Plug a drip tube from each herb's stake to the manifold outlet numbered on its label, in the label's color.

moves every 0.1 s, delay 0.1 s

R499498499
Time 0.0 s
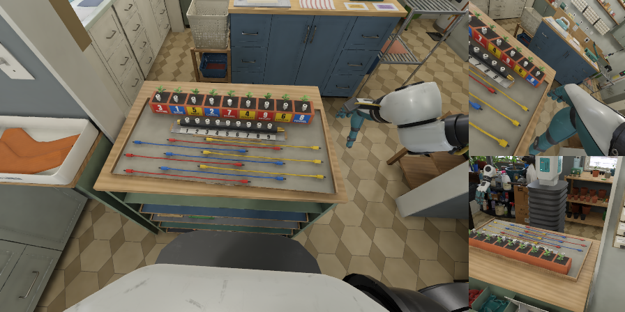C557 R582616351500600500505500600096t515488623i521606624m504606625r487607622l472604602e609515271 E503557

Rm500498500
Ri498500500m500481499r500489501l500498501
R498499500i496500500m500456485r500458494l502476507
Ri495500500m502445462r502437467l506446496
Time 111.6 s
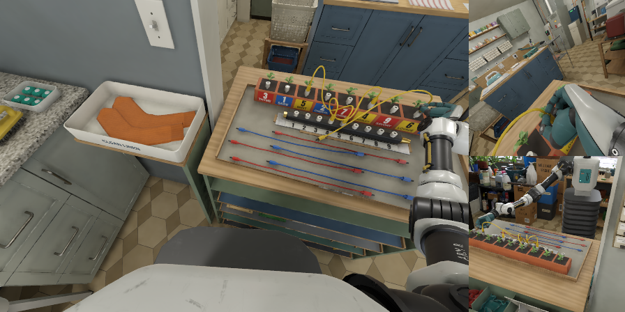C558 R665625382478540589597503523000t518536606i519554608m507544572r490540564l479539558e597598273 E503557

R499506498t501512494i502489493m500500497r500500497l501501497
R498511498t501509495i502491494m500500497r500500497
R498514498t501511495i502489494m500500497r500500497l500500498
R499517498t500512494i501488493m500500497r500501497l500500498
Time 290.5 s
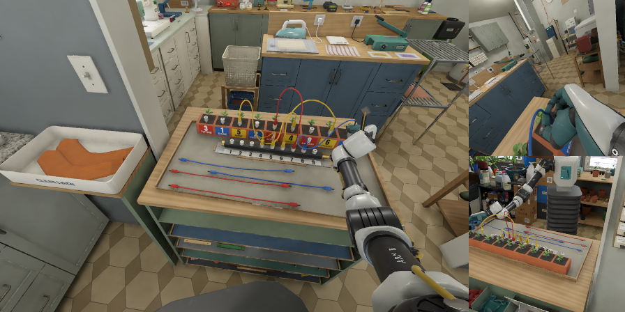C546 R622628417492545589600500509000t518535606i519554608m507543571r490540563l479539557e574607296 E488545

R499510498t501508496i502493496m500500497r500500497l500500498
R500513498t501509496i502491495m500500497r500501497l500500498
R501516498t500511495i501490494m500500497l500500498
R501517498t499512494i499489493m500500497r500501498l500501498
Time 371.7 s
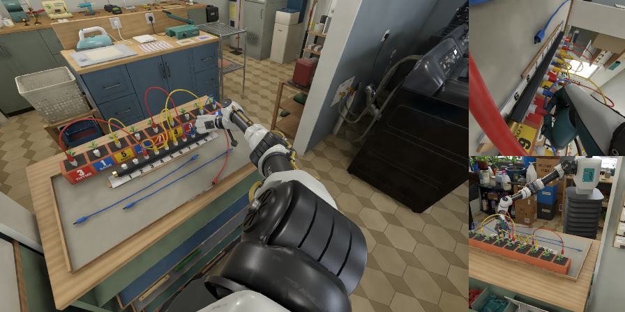C545 R458642440455543578413500451000t515537604i519554609m507544566r490540559l479540553e524593344 E438545

R503511498m500501498r500501498l500501499
R502507497
R502503497
R501501497m500501499r499502499l500501499
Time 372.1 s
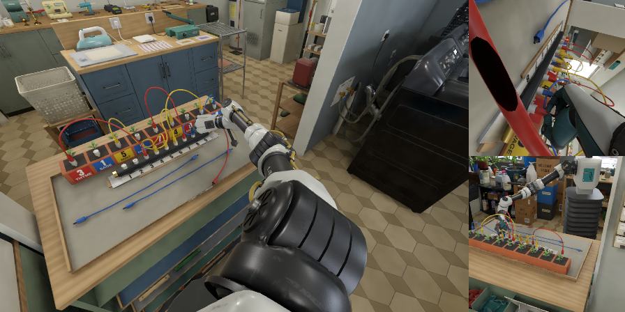C545 R458641440456544578413500451000t515537604i519554609m507544563r490541557l478541551e525593344 E438545

R501500497
hold
hold
R501499497
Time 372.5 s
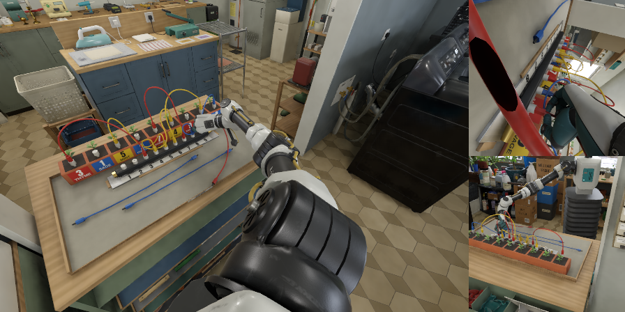C546 R458641439456544578413500451000t516538604i519554609m507545562r490543556l478542551e527593343 E438545

R502497497t502508496i502489492m500499503r500499502l500499501
R502497497t501498502i500502497m500498507r500498506l501498505
R502497496t501492503i499510499m500500508l501499506
R504496493t500491503i498511498m500500509r500499508l501498507
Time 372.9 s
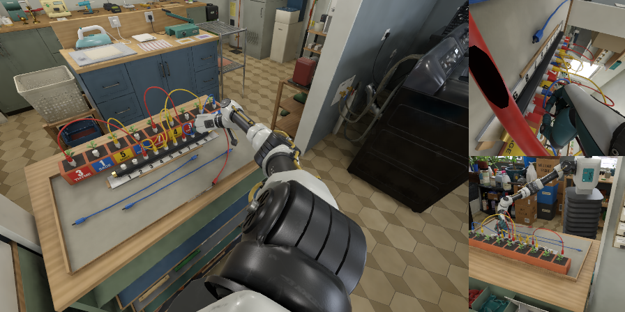C546 R458641438456544578413501451000t518537605i520555609m507544565r490542558l478541552e528593342 E438545

R506496489t500491503i498510500
R508494485t500497500i499504500r500499503
R509493483t500500499r500500501l500500501
R510493483i500499500
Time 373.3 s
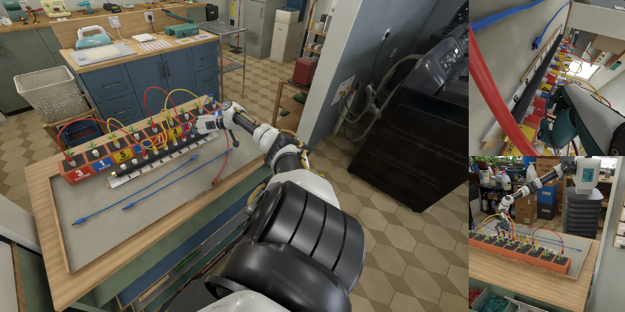C546 R461640435456544578413501451012t517528608i517566608m507544574r490540566l479539559e536592341 E438545

R510493484
R510493485
R510493485
R510493486
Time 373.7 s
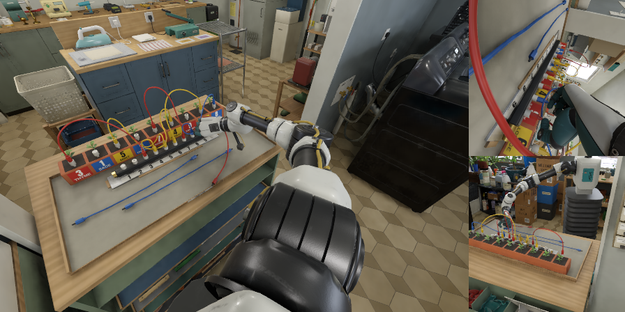C546 R465638428456544578413501451011t517529607i517566608m507544574r490540566l478539560e547583342 E438545

R509494488
R504496492
R501497496
hold
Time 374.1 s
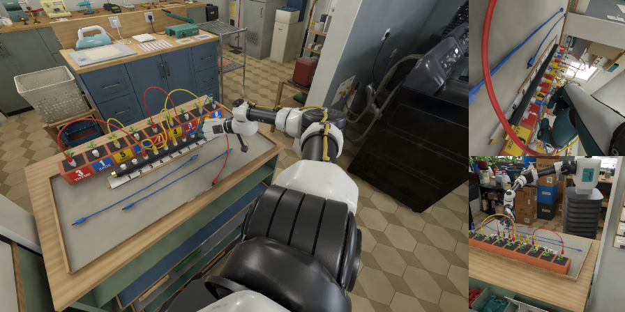C546 R468636424456544578413501451011t517529607i517566608m507544574r490540566l478539560e551573343 E438545

hold
hold
R498498498 B500500498
R494498497500499500500 B500500496
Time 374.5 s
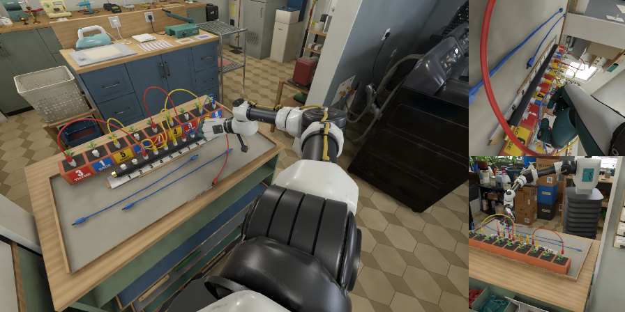C546 R468636424456544578413501451011t517529607i517566608m507544574r490540566l478539560e551573343 E438545

R491498496500498500500 B500500494
R488498496500498500500 B500500491
R484498495500498500500 B500500488
R481498495500497500500 B500500486
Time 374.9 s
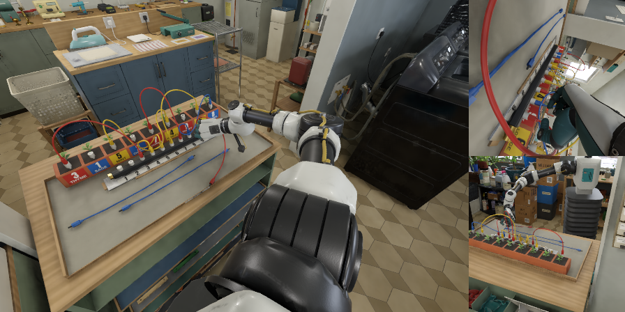C546 R464636423454545577414501448011t517529607i517566608m507544574r490540566l478539560e549576343 E438545

R479498494500497500500 B501500484
R477498494500497500500 B501500482
R474498493501496500500 B500500481
R472498492501496500500 B500499479
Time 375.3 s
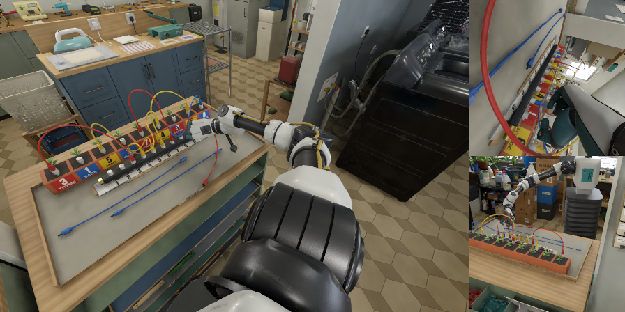C546 R454636421450545574417501444011t517529607i517566608m507544574r490540566l478539560e545585341 E438545

R472498491500496500500 B501499478
R472498491500496500500 B501500478
R471499491500496500500 B500500477
R471498489501495500500 B500500477
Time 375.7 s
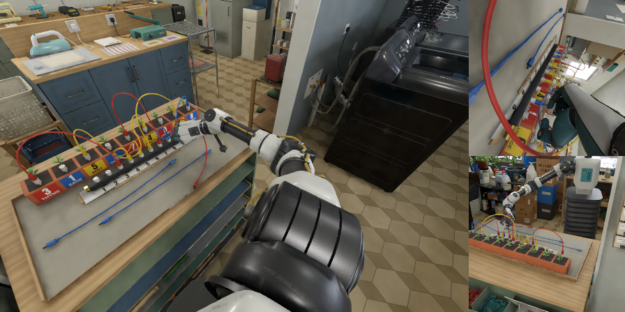C546 R442636417446545571421501439011t517529607i517566608m507544574r490540566l478539560e537595339 E438545

R472498489501495500500 B500500478
R473498489500496500500 B500500479
R474498489500496500500 B501500479
R477498490500496500500 B501500480
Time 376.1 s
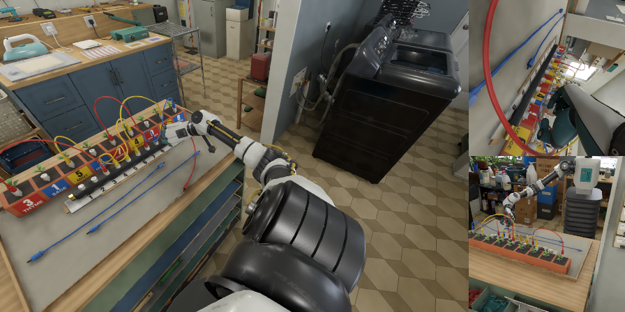C546 R429636413441544567425501434011t517529607i517566608m507544574r490540566l478539560e526602337 E438545

R479498490500497500500 B500499483
R481498490500497500500 B500499485
R484498491 B500500486
R488498493500498500500 B500500488
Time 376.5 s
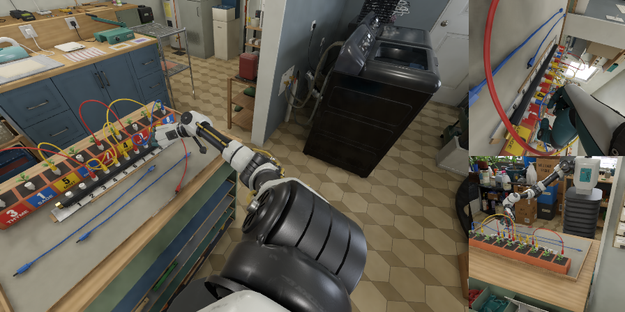C546 R420636409437544564429501430011t517529607i517566608m507544574r490540566l478539560e517605335 E438545

R490497494 B500500491
R493498495500499500500 B501500494
R496498496
hold
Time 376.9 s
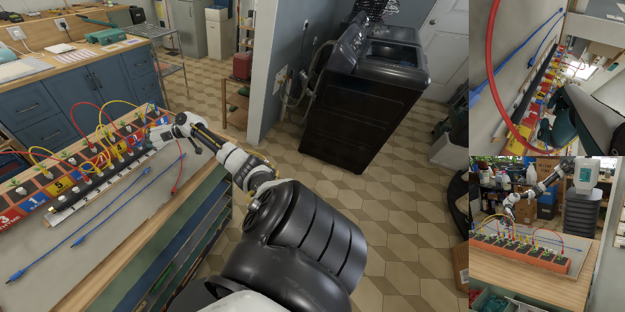C546 R416636408436544563430501428011t517529607i517566608m507544574r490540566l478539560e514606335 E438545

hold
hold
E501500
E514500
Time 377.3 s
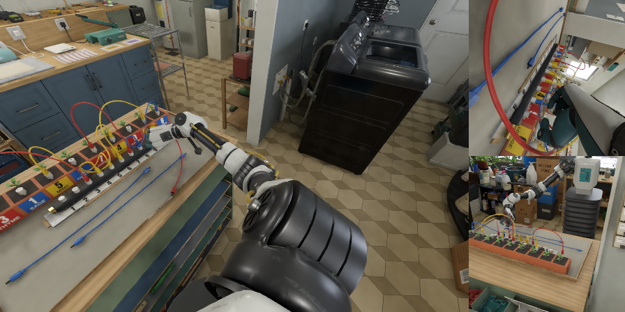C546 R416636407436545563430501429011t517529607i517566608m507544574r490540566l478539560e514607334 E438545

E540500
E573500
E603500
E622500
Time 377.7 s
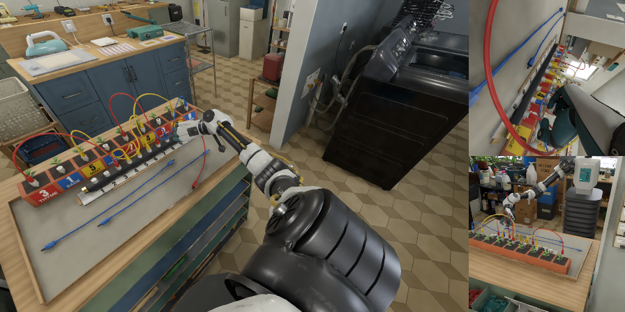C546 R452636420450545574417501444011t517529607i517566608m507544574r490540566l478539560e534606329 E450545

E626500
E614500
E588500
E552500
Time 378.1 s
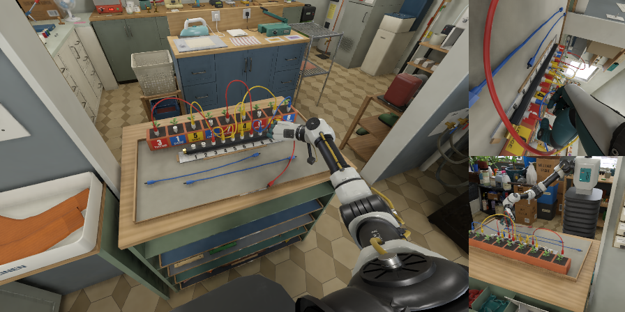C546 R554636418494545589400501493011t517529607i517566608m507544574r490540566l478539560e579606298 E480545

hold
hold
hold
hold
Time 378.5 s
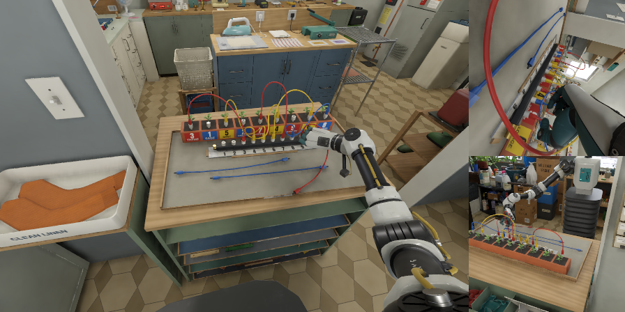C546 R577636409505545589400501505011t517529607i517566608m507544574r490540566l478539560e587606288 E487545

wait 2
R494497486492504504500
R489496474484508509500
R489496469480510511500
R490496471479510511500
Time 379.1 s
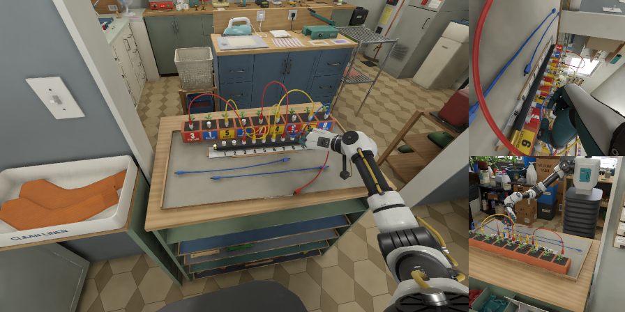C546 R576636405507552585400497510011t517529607i517566608m507544574r490540566l478539560e589608283 E487545

R490497474478511512500
R490498476477511512500
R490500477477511512500
R491500477477511513500
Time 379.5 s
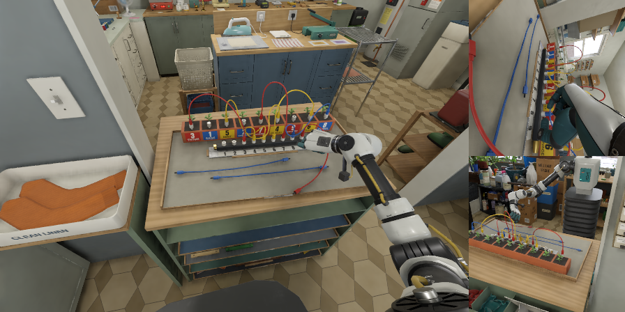C546 R571637391507580560406486530011t517529607i517566608m507544574r490540566l478539560e593607278 E487545

R492500477478511512500
R492501478478511512500
R491502478478510512500
R491502478477510512500
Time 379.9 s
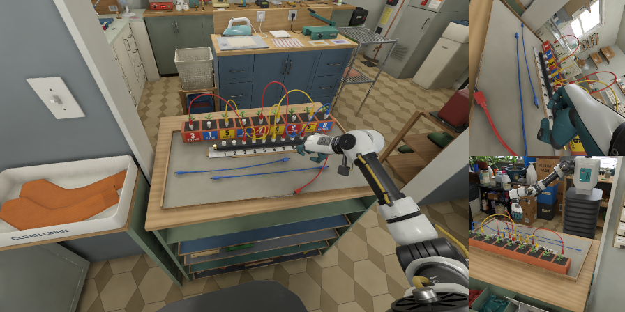C546 R568638380498596529416483551011t517529607i517566608m507544574r490540566l478539560e595606278 E487545

R491503478477511512500
R492505477478511512500
R492507475478511512500
R491508475478511512500
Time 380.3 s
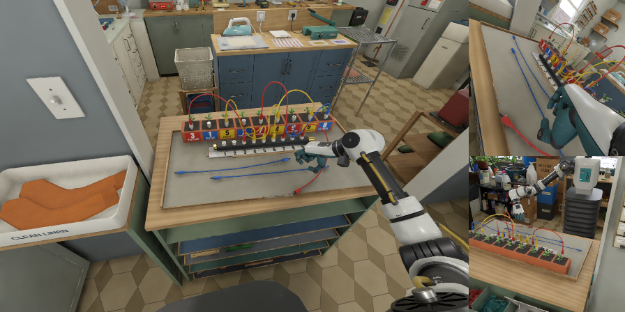C546 R563641370482598497428489568011t517529607i517566608m507544574r490540566l478539560e596605277 E487545

R490511475478510512500
R491514475480509511500
R493517483486506507500
R497518492493503503500
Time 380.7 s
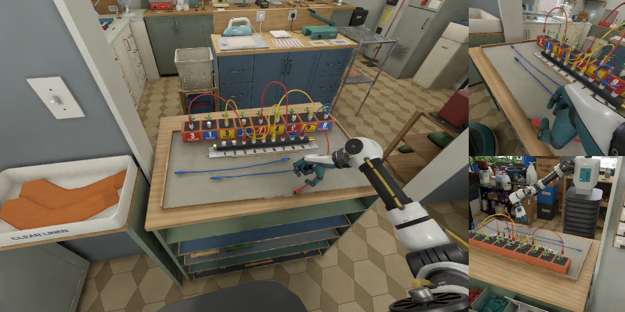C546 R559646358463588471440502580011t517529607i517566608m507544574r490540566l478539560e598605274 E487545

R498511498497502501500
R499503499
hold
hold
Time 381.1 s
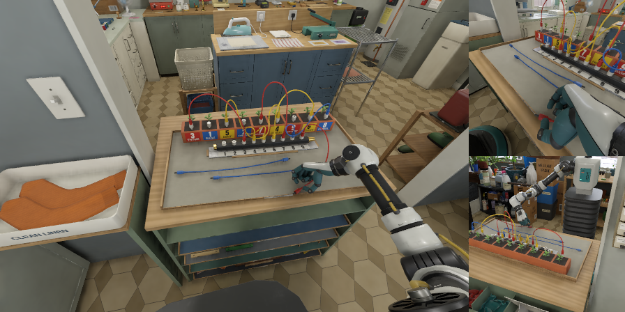C546 R558651356459585466443506582011t517529607i517566608m507544574r490540566l478539560e596607273 E487545

hold
hold
hold
R500499500
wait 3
R497505498500500501500
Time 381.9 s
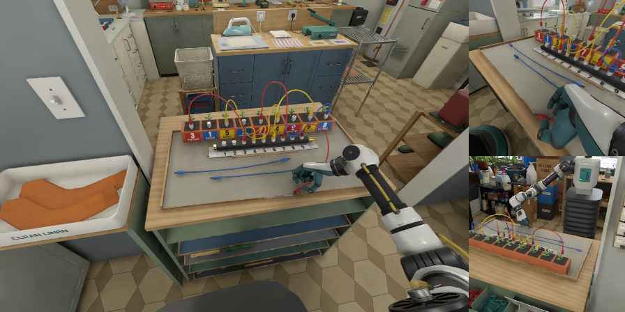C546 R559651356459585466443506582011t517529607i517566608m507544574r490540566l478539560e596607273 E487545

R496512496499500502500
R496514496499500502500
R498511497
R499508498
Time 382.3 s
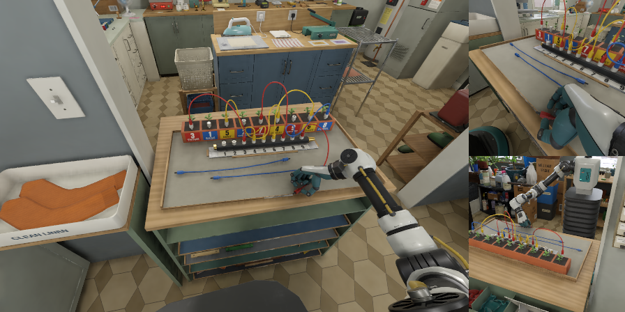C546 R557656355457583465443505582011t517529607i517566608m507544574r490540566l478539560e594609273 E487545

R499506499
hold
hold
hold
